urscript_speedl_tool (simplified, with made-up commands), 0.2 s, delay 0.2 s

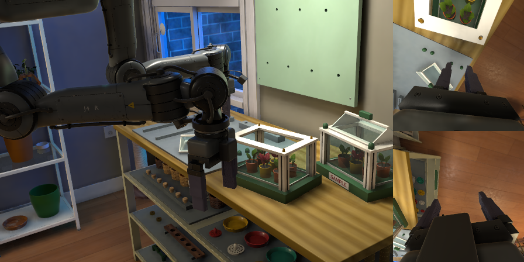R 8 390 766, 0 100 0, -59 0 -81, 94. L 56 436 1430, 0 100 0, -71 0 -70, 34. Base. Camera 643, -2 32 95, 100 7 0

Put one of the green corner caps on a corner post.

right: speedl(in_tool([0.000, 0.000, 0.000, 0.00, 0.00, 0.00]), a=5)
right: rq_move(0)
left: speedl(in_tool([-0.151, 0.056, 0.164, -0.01, -0.03, -0.04]), a=5)
left: rq_move(163)
set_base([0.000, 0.000, 0.00])
